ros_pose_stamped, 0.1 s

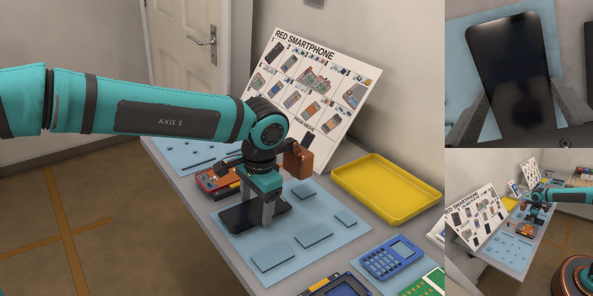R 636 -188 21, 0 0 -100, 18 98 0, 75. Camera 195 -589 594, 53 63 -57, 76 -65 0
pose: {position: {x: 0.6359, y: -0.1883, z: 0.0207}, orientation: {x: -0.088, y: -0.996, z: 0.000, w: 0.000}}
gripper: {position: 0.0755}

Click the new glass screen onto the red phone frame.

pose: {position: {x: 0.6382, y: -0.1797, z: 0.0424}, orientation: {x: -0.089, y: -0.996, z: 0.001, w: 0.000}}
gripper: {position: 0.0715}
